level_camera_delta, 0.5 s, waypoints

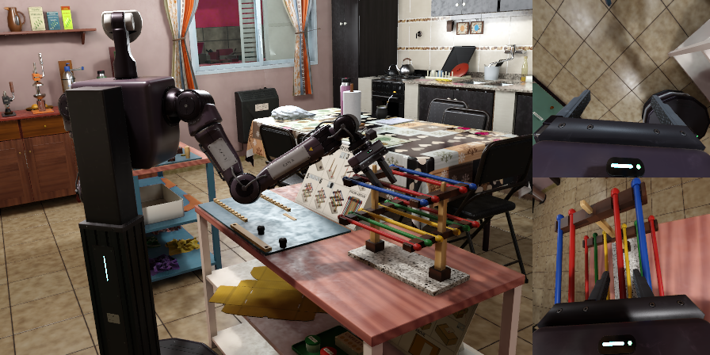R 331 444 1427, 51 81 -29, -79 32 -52, 42. L -764 659 2095, -4 99 15, 93 9 -35, 110. Base. Camera 725, -1 27 96, 100 5 0

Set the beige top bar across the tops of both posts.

R470471514499500497500 L500500500500500500500
